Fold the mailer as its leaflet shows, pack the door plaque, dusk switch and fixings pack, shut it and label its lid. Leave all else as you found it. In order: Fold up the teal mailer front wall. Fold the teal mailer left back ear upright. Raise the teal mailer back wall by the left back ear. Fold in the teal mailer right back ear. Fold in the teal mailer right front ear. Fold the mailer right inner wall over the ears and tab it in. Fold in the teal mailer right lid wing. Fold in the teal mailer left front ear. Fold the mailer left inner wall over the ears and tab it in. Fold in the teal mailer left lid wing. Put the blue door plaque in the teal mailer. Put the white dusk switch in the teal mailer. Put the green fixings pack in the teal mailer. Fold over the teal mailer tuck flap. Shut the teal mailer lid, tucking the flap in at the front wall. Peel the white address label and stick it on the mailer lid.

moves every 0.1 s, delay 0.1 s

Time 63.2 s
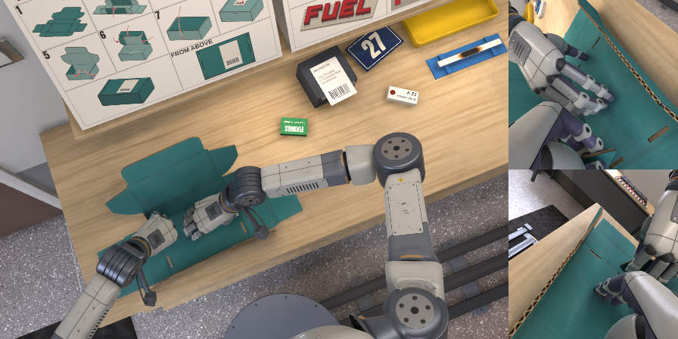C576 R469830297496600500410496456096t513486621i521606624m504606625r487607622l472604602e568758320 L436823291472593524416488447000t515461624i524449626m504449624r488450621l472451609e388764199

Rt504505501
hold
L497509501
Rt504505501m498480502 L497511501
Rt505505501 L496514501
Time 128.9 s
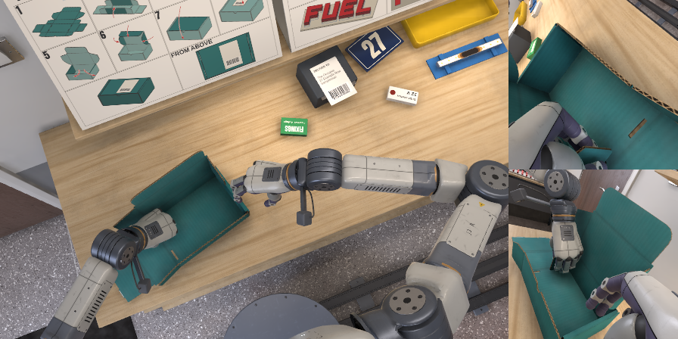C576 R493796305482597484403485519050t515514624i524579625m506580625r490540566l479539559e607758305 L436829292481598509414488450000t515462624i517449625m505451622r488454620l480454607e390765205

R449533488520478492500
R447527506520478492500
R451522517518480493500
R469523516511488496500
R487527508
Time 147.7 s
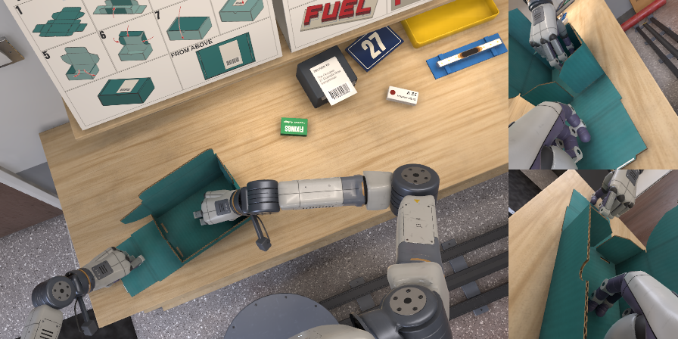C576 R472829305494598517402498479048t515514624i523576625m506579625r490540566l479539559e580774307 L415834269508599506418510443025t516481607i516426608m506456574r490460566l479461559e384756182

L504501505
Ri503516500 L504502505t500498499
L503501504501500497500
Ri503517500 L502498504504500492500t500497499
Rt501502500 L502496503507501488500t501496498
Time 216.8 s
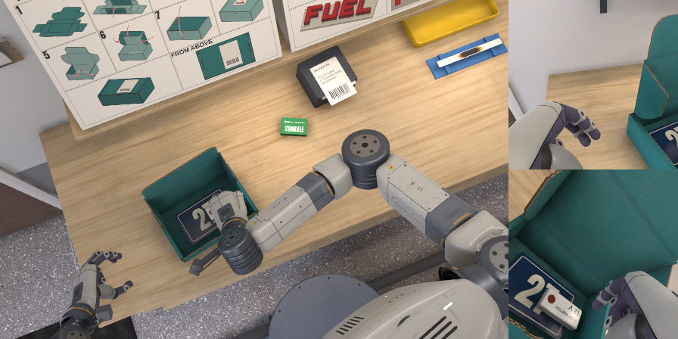C576 R483805299516598510453499588040t515509624i515585625m507543574r490540566l478540559e555763322 L421795267548584527549500413050t515486625i523421625m506420625r491460566l479461560e431725160

R545506534498516505500i500501500e533468537
R537512549498514504500e539470534
R531514554498513503500e542477528
R525514554498511503500e542486521
R523514555499510503500e542494515
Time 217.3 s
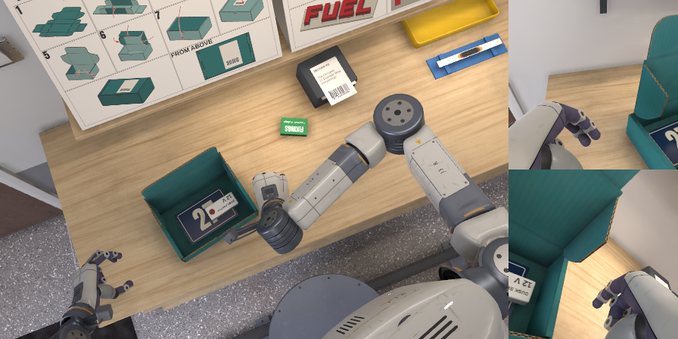C576 R504808314509599505477497597043t515507624i515587625m507543574r490540566l478540559e571750338 L421795267547584527549500413050t515486625i523421625m506420625r491460566l479461560e431725160

R521514556499509503500e540496511
R520515557499509503500e537497508
R519515557499509503500e534500505
R519515557500510503500e532505502
R520514556500510503500e528504501
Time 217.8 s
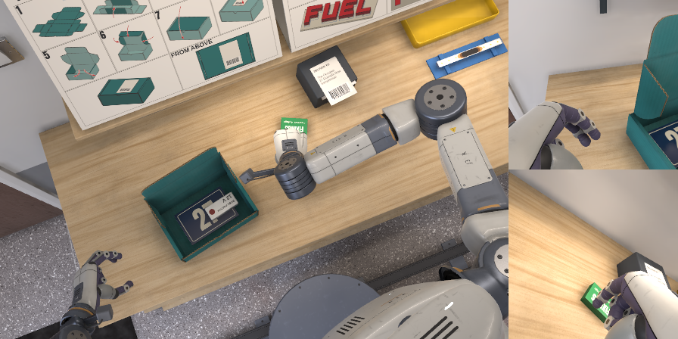C576 R514815343505600501493499600043t515507624i515587625m507543574r490540566l478540559e590748343 L421795267547584527549500413050t515486625i523421625m506420625r491460566l479461560e431725160

R519513552500509504500e523503500
R512508535500506503500e514500500
R505504515
hold
hold
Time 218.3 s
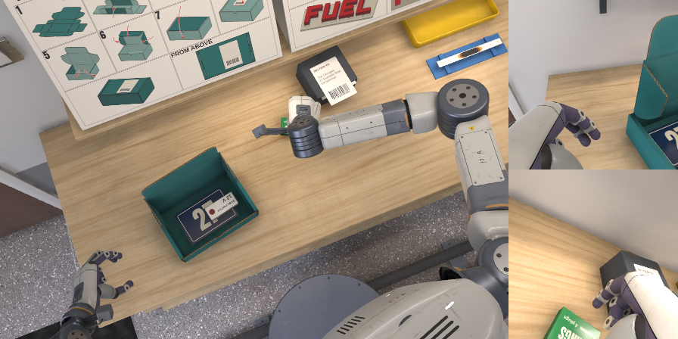C576 R521820363500600500506500600043t515507624i515587625m507543574r490540566l478540559e600749343 L421795267547584527549500413050t515486625i523421625m506420625r491460566l479461560e431725160

hold
hold
R500507500
R500513500
R500516499500501500500
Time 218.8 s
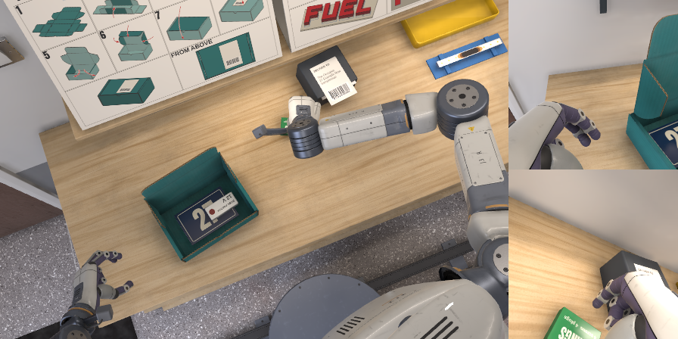C576 R521821363500600500506500600043t515507624i515587625m507543574r490540566l478540559e600749343 L421795267547584527549500413050t515486625i523421625m506420625r491460566l479461560e431725160

R500514500
R500514500
R500513500
R500508500
hold
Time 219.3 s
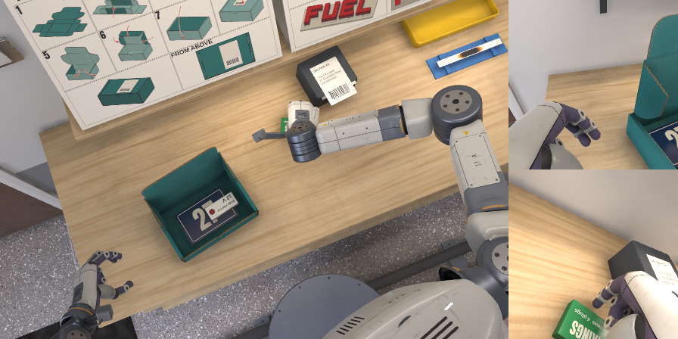C576 R521829363500600500507500600043t515507624i515587625m507543574r490540566l478540559e598753342 L421795267547584527549500413050t515486625i523421625m506420625r491460566l479461560e431725160

hold
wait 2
Rt500505500i500495500
hold
Rt500505500
Rt500504500i500495500
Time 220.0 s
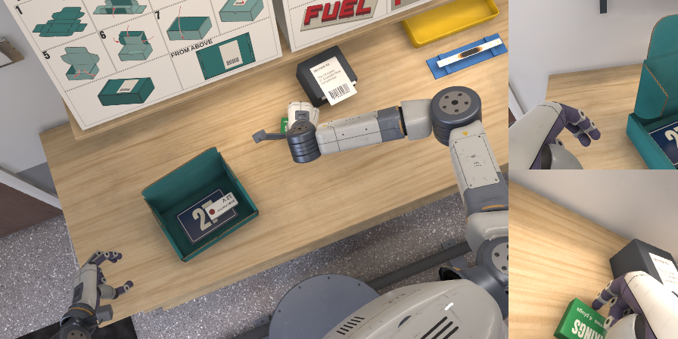C576 R521829363500600500507500600038t515510624i515583625m507543574r490540566l478540559e598754341 L421795267547584527549500413050t515486625i523421625m506420625r491460566l479461560e431725160

Rt500503500i500495500
Rt500503500i500495500
Rt500504500i500495500
Rt500504500i500495500
Rt500504500i500494500
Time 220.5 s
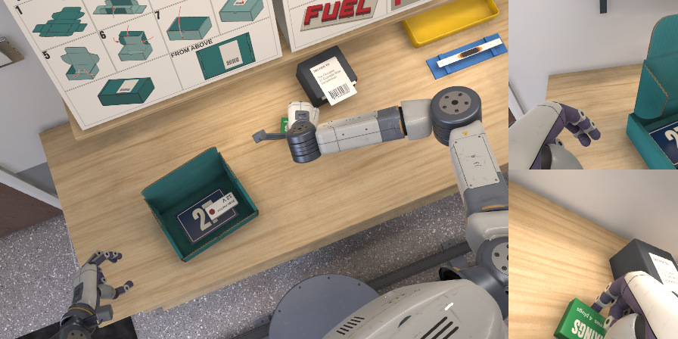C576 R521829363500600500507500600030t515515624i515576625m507543574r490540566l478540559e598754341 L421795267547584527549500413050t515486625i523421625m506420625r491460566l479461560e431725160

Rt500504500i500498500
Rt501505500i501494499
Rt501512498i502488497m500500497r500500497l501500498
Rt501517497i502482496
Rm500500497r500500497l501500497
Rt501518496i502483496m500500497r500500497
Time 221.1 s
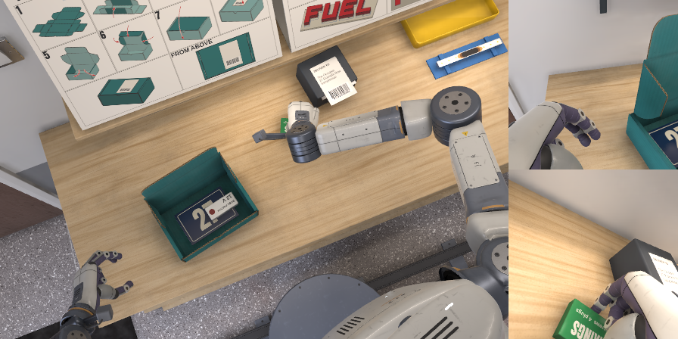C576 R521829363500600500507500600025t515518624i515572625m507543572r490540564l479540558e598754341 L421795267547584527549500413050t515486625i523421625m506420625r491460566l479461560e431725160

Rm500500497l500500498
R500495500m500500497r500500497l500500498
R500487500m500500497r500500497l500500498
R500480500e502488505
R500478500m500500497r500501498l500501498
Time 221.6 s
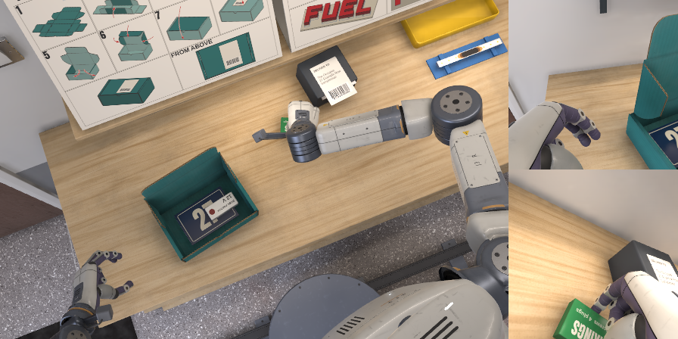C576 R521827363500600500507500600025t515518624i515572625m507543567r490540560l479540554e599753342 L421795267547584527549500413050t515486625i523421625m506420625r491460566l479461560e431725160

R500482500
R500490501
Rm500501498r500501499l500501498
hold
hold
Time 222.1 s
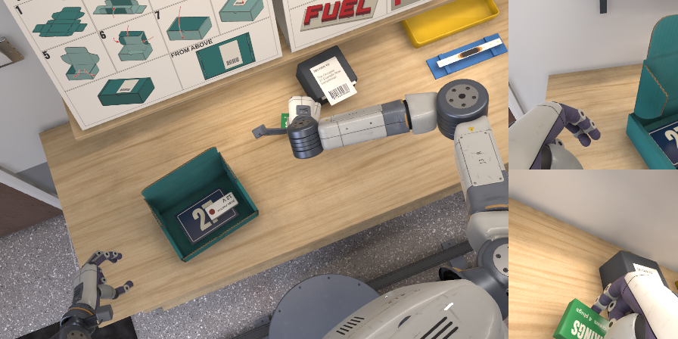C576 R521820363500600500507500600025t515518624i515572625m507544564r490541558l478541552e600749343 L421795267547584527549500413050t515486625i523421625m506420625r491460566l479461560e431725160

R496494477500497500500m500501499r500501499
R491487455500494500500
R487483443500492500500e487499500
R486483444500492499500t502518497r499501499
R484483444500492499500
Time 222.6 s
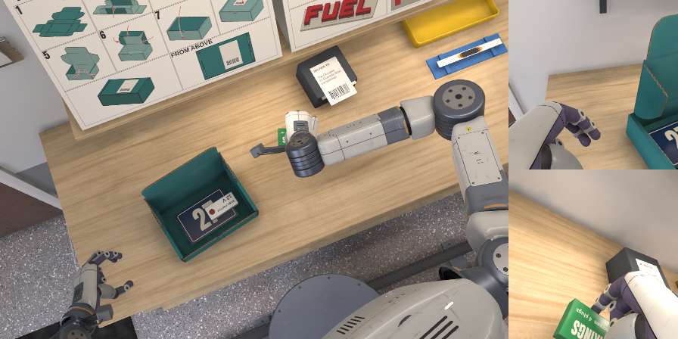C576 R518816349500600501500499600025t515518624i515572625m507545562r490542556l478542551e597749343 L421795267547584527549500413050t515486625i523421625m506420625r491460566l479461560e431725160

R482483446499492500500
R480484447499491500500e468502495
R477485447500490500500e463501493
R473486449500489500500e458501489
R468487451500489500500e456502486
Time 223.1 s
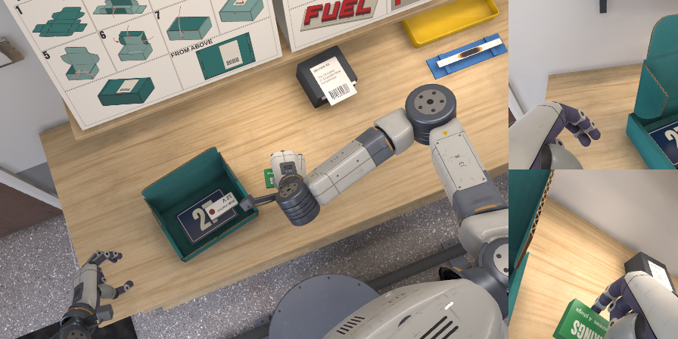C576 R509808322500600501485499599025t515518624i515572625m507545562r490543556l478542551e582750341 L421795267547584527549500413050t515486625i523421625m506420625r491460566l479461560e431725160

R461491456499488499500e454501483
R455494462499487499500e455499481
R450498471500487500500e458497480
R446502479500487501500e462497479
R443506488500487501500
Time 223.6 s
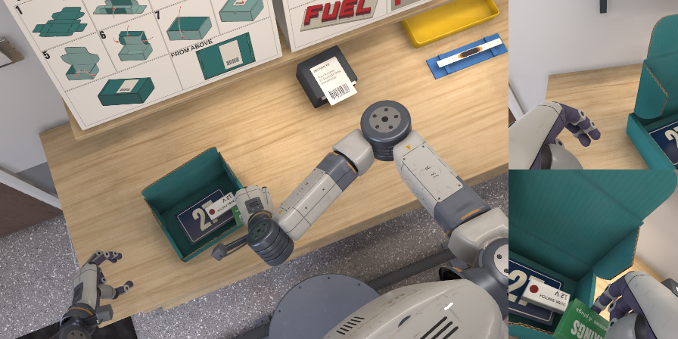C576 R489804301501600500464500593025t515518624i515572625m507545562r490543556l478542551e560750332 L421795267547584526549500413050t515486625i523421625m506420625r491460566l479461560e431725160

R441507494500488501500e472510475
R440509499500490501500e475520470
R445510501500491501500e477516471
R465507502500494501500
R485502502
